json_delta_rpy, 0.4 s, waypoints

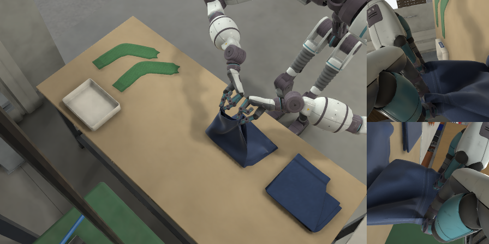R 781 -41 213, 92 3 -40, -1 100 5, 0, tips 22 58 152, 24 78 154, 9 56 78. L 773 75 214, 92 -3 -39, 0 100 -10, 0, tips 23 -46 152, 25 -69 154, 9 -56 79. Base. Camera 1488 541 1677, -30 -38 -88, -76 65 -2

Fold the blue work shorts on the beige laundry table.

{"right": {"position": {"x": -43.5, "y": -0.5, "z": -47.4}, "rotation": {"roll": 0.0, "pitch": -2.2, "yaw": 0.0}, "thumb": {"thumb_x": 3.6, "thumb_y": 30.1, "thumb_z": -15.6}, "index": {"index_x": 5.7, "index_y": -31.8, "index_z": -12.9}, "middle": {"middle_x": 0.0, "middle_y": -0.3, "middle_z": 0.3}}, "left": {"position": {"x": -43.4, "y": -0.3, "z": -48.7}, "rotation": {"roll": 0.5, "pitch": -1.8, "yaw": 0.5}, "thumb": {"thumb_x": 3.0, "thumb_y": -32.5, "thumb_z": -14.2}, "index": {"index_x": 5.9, "index_y": 31.9, "index_z": -16.0}, "middle": {"middle_x": 0.0, "middle_y": -0.4, "middle_z": -0.4}}}
